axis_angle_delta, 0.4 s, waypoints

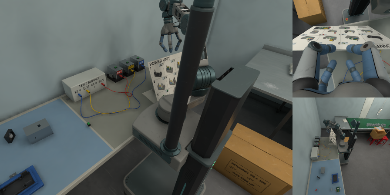R 341 -346 299, -33 7 -94, 79 57 -23, 46, tips 0 -33 158, 32 0 158, 0 32 158, -33 0 157. Base. Camera -248 555 735, 51 -59 -63, -73 -68 5

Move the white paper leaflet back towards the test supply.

position: -2.7 0.5 -4.8; rotation: 0.12 0.99 0.02 6.5; gripper: 4.6; index: 0.0 0.0 0.0; middle: 0.0 0.0 0.0; ring: 0.0 0.0 0.0
